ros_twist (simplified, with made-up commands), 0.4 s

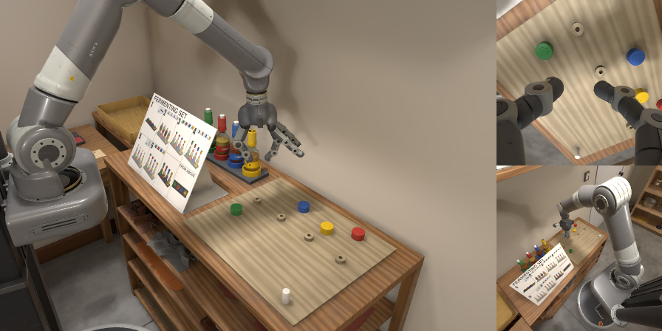R 621 47 214, 5 -2 -100, 94 -33 5, 34, tips 0 -30 176, 30 124 157, 0 27 178, -30 122 160. Base. Camera 140 -897 796, 37 78 -50, 91 -42 1

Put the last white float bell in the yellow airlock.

twist: {linear: {x: -0.061, y: -0.223, z: -0.051}, angular: {x: 0.02, y: 0.00, z: 0.19}}
gripper: {position: 0.034}
thumb: {thumb_x: 0.000, thumb_y: 0.000, thumb_z: 0.000}
index: {index_x: 0.000, index_y: 0.000, index_z: 0.000}
middle: {middle_x: 0.000, middle_y: 0.000, middle_z: 0.000}
ring: {ring_x: 0.000, ring_y: 0.000, ring_z: 0.000}
cmd_vel: {linear: {x: 0.000, y: 0.000}, angular: {z: 0.000}}
